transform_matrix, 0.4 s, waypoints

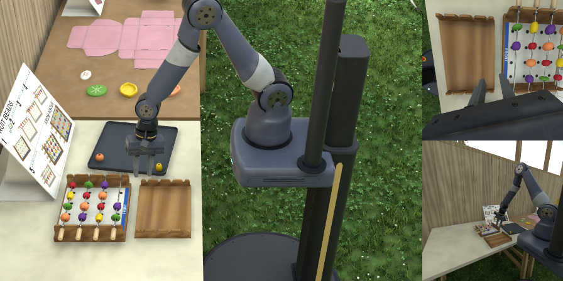R 455 123 119, 10 18 -98, 95 28 15, 31. Base. Camera 316 1633 1376, -4 -80 -60, -100 3 2
matrix: -0.300 0.948 0.103 0.455 0.943 0.278 0.183 0.123 0.145 0.152 -0.978 0.119; gripper: 0.031
base: 0.000 0.000 0.000

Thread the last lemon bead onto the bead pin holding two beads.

matrix: -0.393 0.898 0.196 0.437 0.908 0.413 -0.069 0.084 -0.143 0.151 -0.978 0.119
